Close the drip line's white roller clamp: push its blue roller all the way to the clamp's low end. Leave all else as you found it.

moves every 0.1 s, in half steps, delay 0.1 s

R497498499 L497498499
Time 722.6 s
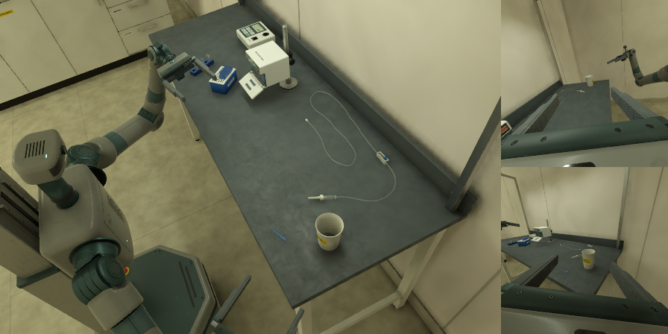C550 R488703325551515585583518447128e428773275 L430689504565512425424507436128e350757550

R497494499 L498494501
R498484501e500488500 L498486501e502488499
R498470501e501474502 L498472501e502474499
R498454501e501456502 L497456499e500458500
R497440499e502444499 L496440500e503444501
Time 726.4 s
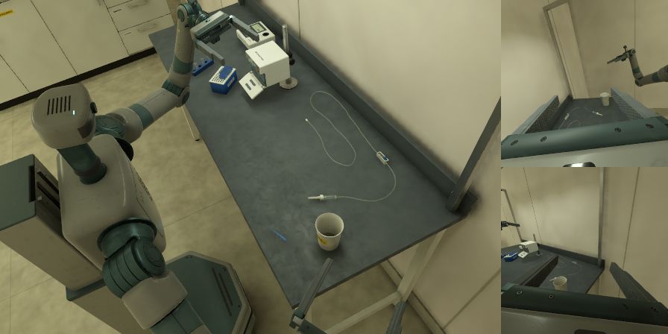C550 R534663314551515585583518447128e471733264 L475650492565513425424506436128e392717539

hold
hold
hold
hold
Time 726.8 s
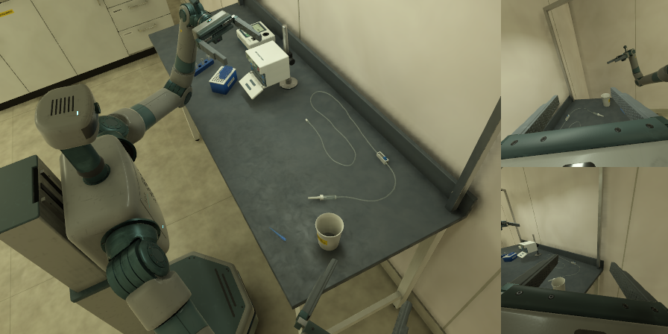C550 R534662314551515585583518447128e475733263 L475649492565512425424507435128e395717538

hold
hold
hold
hold
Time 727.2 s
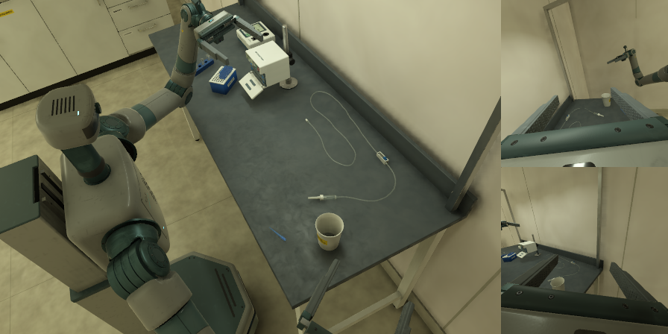C550 R535663313551515585583518447128e475733263 L477649492565512425424507435128e396717538

hold
hold
L517498485501498502495
L539498466502498504486
L569504446505496506500
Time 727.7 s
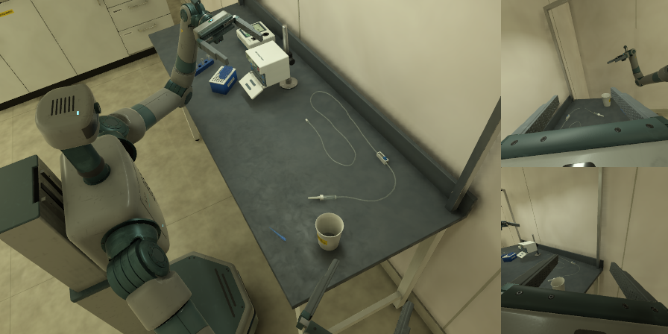C550 R535663314551515585583518447128e475733263 L477649491565512425424506435123e396717538

L595514431507494510491
L611526427508492512500
L618538428508492512492
L619550434508492512500e583496460
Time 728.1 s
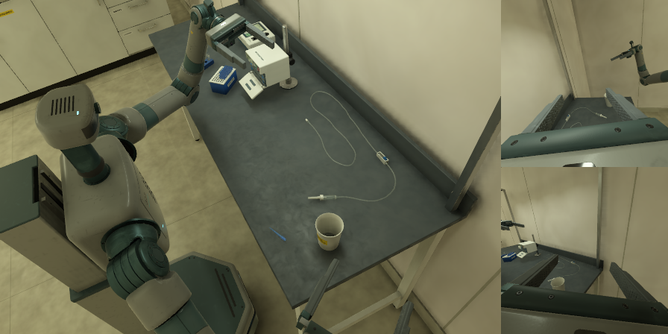C550 R535663313551515585583518447128e475733263 L490651482566518427425505434105e405714536

L620558440508492512491
L620566445508492512500
L620574449508492512491
L618580453510492511500
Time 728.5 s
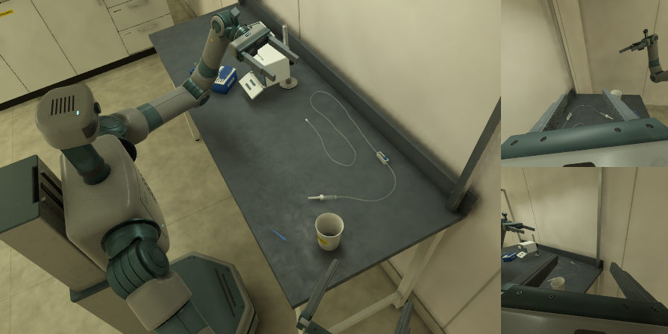C550 R535663313551515585583518447128e475733263 L509660472567525430428503431088e418713530

L616586458510490511491
L613590462508490512500
L612592465509490513491
L610596468509490513500
